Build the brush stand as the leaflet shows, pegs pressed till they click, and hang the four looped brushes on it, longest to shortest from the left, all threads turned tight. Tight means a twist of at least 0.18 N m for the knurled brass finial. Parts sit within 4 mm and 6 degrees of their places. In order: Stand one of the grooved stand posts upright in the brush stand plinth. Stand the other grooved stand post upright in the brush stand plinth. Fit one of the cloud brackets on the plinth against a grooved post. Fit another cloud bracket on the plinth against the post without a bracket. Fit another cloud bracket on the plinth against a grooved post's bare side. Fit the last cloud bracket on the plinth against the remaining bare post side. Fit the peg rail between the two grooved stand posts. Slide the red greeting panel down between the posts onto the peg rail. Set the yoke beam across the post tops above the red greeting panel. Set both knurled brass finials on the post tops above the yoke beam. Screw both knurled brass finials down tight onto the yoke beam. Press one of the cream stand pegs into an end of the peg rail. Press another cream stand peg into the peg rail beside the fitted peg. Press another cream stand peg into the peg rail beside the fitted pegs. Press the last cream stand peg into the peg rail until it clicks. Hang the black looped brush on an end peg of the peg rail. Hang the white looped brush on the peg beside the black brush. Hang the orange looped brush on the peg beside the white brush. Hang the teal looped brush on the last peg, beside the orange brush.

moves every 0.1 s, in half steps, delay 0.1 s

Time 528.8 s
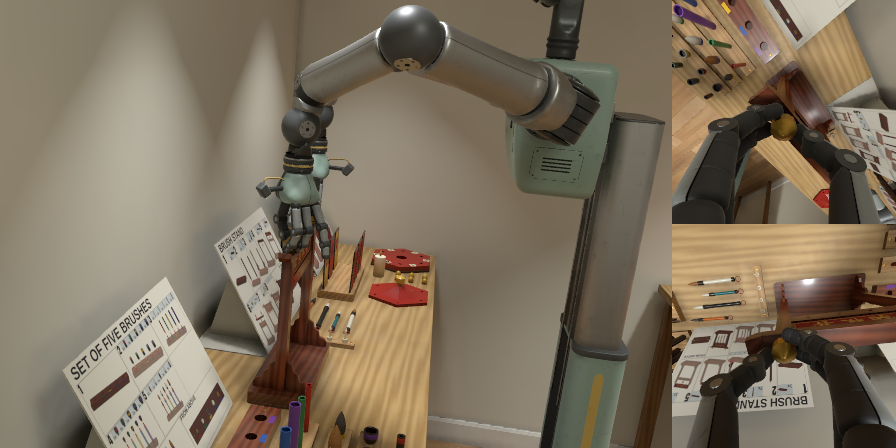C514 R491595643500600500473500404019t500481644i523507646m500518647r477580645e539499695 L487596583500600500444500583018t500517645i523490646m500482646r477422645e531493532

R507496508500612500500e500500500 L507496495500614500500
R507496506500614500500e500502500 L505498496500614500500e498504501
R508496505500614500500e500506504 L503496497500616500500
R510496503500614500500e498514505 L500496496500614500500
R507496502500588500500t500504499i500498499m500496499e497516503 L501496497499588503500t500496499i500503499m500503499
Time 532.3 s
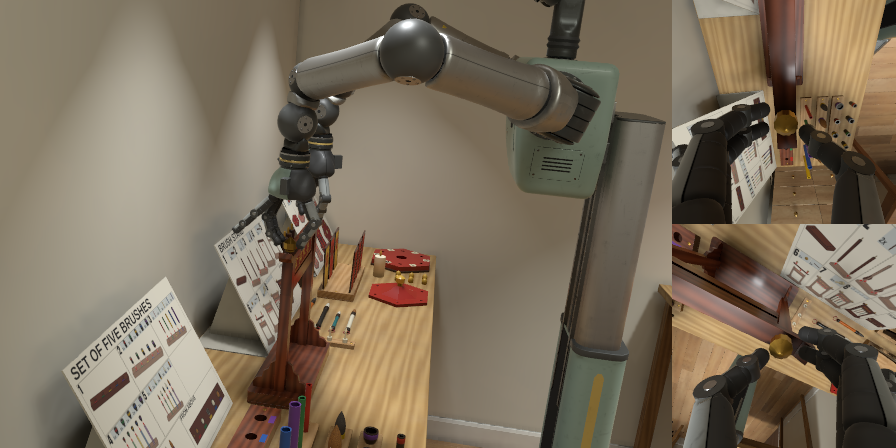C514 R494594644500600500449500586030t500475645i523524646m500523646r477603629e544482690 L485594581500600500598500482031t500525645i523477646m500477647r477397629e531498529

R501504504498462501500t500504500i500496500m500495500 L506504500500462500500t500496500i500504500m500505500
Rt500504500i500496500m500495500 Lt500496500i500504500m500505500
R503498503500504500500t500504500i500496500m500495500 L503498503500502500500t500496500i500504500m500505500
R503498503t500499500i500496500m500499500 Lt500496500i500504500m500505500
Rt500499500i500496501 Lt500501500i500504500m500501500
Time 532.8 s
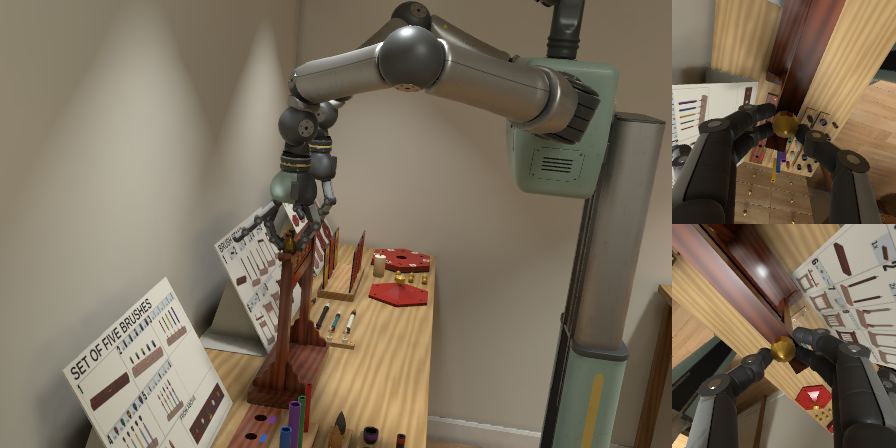C514 R494595644500600500428500570021t500479645i523518646m500518647r477603629e545481688 L485595580500600500600500509019t500520645i523483646m500483647r477397629e531500528

Ri500496501 Li500504500
Ri500496500 Li500504500m500500499
Ri500494500 Li500504500
R504498500500524500500i500494500 L503498501500526500500i500504500
R506498498500568500500i500495500e488532519 L499498503500568500500i500504500
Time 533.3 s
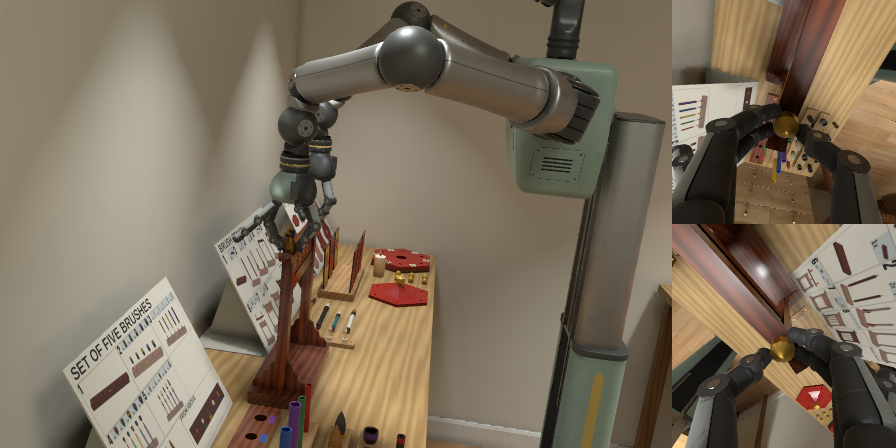C514 R494595644500600500430500571023t500478645i523512647m500518647r477603629e545481688 L485595580500600500600500506021t500521645i523488646m500483646r477397629e531501528

R506498498501598502500i500494500 L497498503501598502500i500505500
R506498498502612499500t500503499i500498499m500497499r500499501 L496496506499612503500t500497499i500501499m500502499e496482517
R505498496502614499500t500506498i500497498m500495498r500496504 L498496507498614501500t500493498i500503498m500504499r500503502
R504500494500612500500t500510497i500496497m500493498r500494505 L498496507500614500500t500491497i500505497m500506498r500507505e494478524
R502498495500614500500m500493498r500494505 L498498507500614500500i500506497r500506505
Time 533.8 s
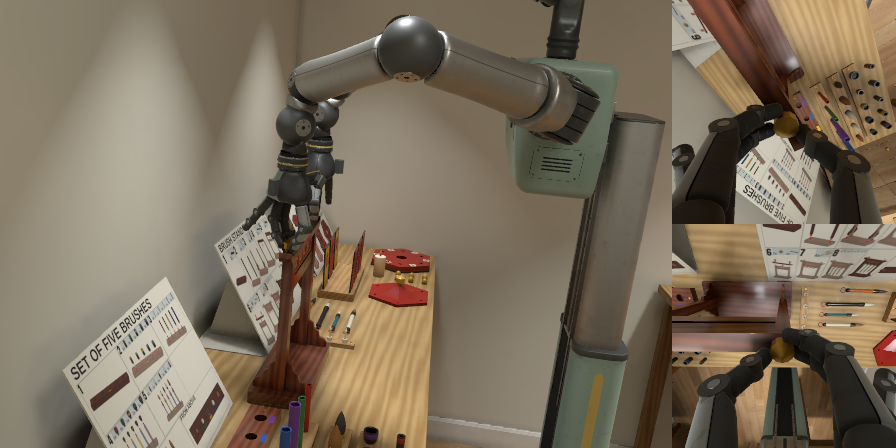C514 R494595642500600500517500599021t500479645i523506646m500517646r477601631e542489693 L484595581500600500563500423019t500520644i523489646m500484646r477399631e530497530

R501498497502614499500m500492498r500494505 L499498509498614501500i500507498r500506505
R499498498502616499500r500494505 L504498509498616501500m500506498r500507505
R497498497500614500500r500493505e493528498 L505496509500614500500e496496512
R497498499500614500500e495514493 L507496508500614500500r500507504e495498510
R497498499502614499500e498504488 L507498508500614500500i500506497r500507504e496504506
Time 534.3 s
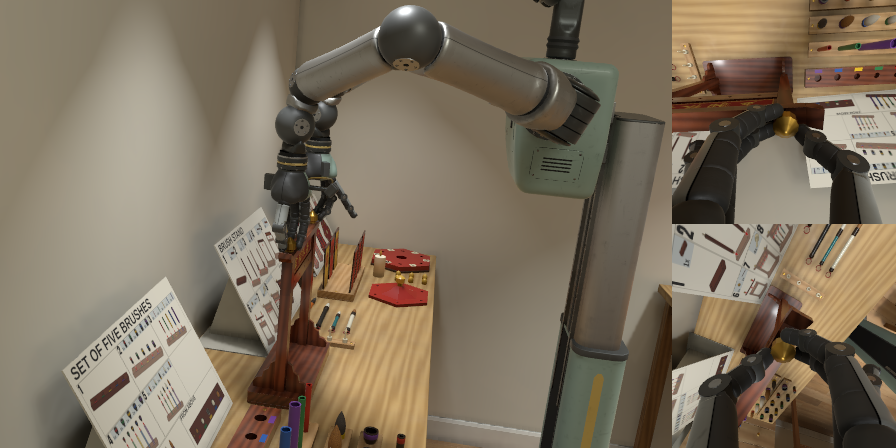C514 R493595641500600500594500533020t500480644i523506645m500517647r477591638e539498695 L483595583500600500463500407017t500519644i523490647m500485646r477409638e530493533

R497498499502616499500m500491497r500496503e498504488 L509498507498616501500r500507504
R496498501500616500500r500495503e499506492 L511498507498616501500r500507504e496502506
R497498503500616500500e500502494 L510496505500618500500r500507504e497504503
R498498505502614499500r500499500e500504494 L511498502500614500500e499502503
R498498507502616499500i500498499r500499500e498506494 L511498500500616500500r500505502e499502503
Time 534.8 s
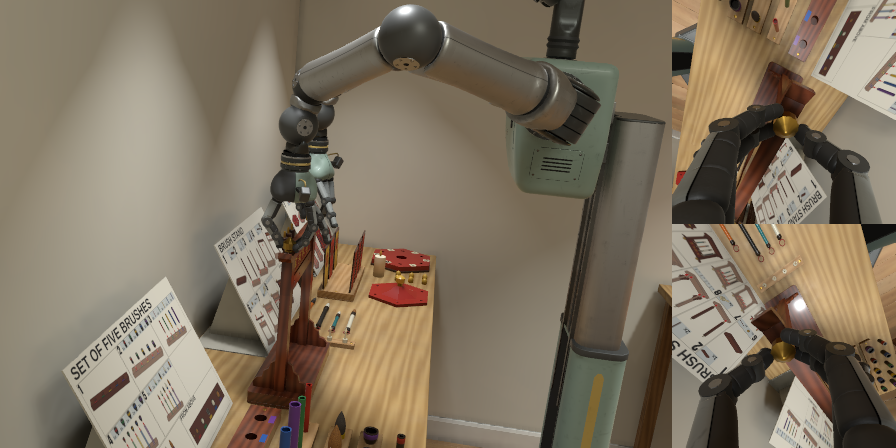C514 R492595641500600500574500433019t500480644i523506645m500517647r477585642e539498694 L485595584500600500401500489017t500520644i523490646m500485646r477419644e530492533

R498498507500616500500r500498501e499500496 L510496498498616501500e499500503
R501498508500614500500r500496502e500502500 L510496498498614501500e499506496
R502498510502614499500e499508503 L509498496500614500500
R504498509502614499500e498506501 L509498495500614500500e500504500
R505498509500614500500r500497501e501502502 L506496493498614501500e498504501
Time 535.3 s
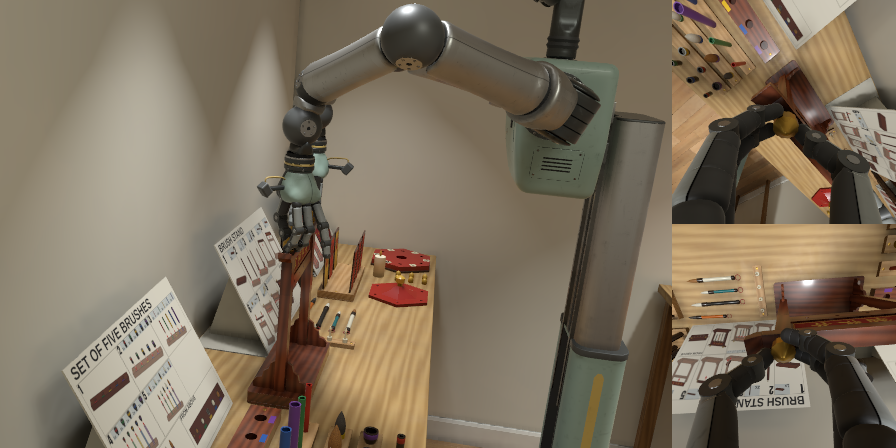C514 R491595643500600500476500403019t500480644i523506645m500517647r477582644e539499695 L487596583500600501443500582017t500520644i523490646m500485646r477423645e531492532

R507498508500616500500e501498502 L504496494498616501500e499500503
R507498508500616500500e500508504 L502496495500614500500e498502501
R509498507500616500500i500498500r500498501e500504504 L500496494500616500500
R511498507500614500500e498512505 L498498494498614501500
R508498505502590499500t500504499i500499500m500495499r500499500e497516503 L499496496498590501500t500497499i500503499m500503499
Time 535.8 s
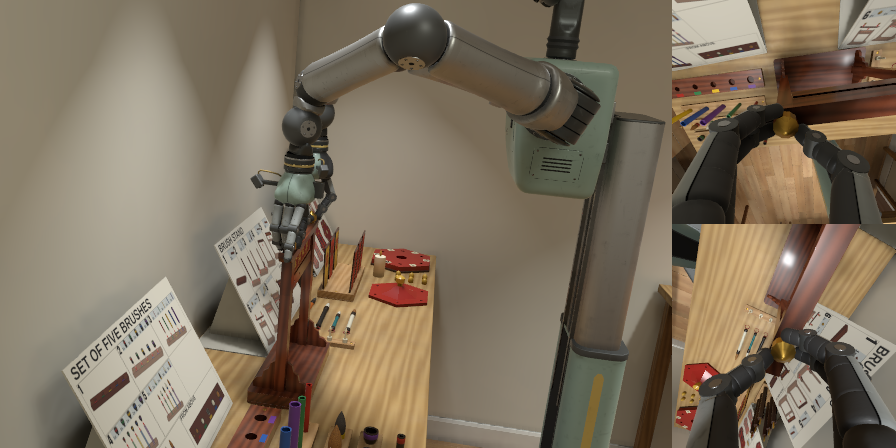C514 R492595644500600500403500475019t500480644i523506646m500517647r477579645e539499697 L487596581500600500545499589017t500520644i523490646m500485646r477423645e532492530

R506498504500542500500t500499500i500500499m500499500r500501500 L502496499500542500500t500499500i500500501m500499500
R501494504500496500500m500501500 L504494500501498502500t500501500i500499500
R501490502500468500500t500499500i500501500 L505490502501466502500m500499500
R500488500500440500500t500499500i500501500m500501500 L506488504500438500500t500501500i500499499m500499500
R500490500498410501500i500501500m500501500 L505488507500410500500i500498499m500498500r500498499
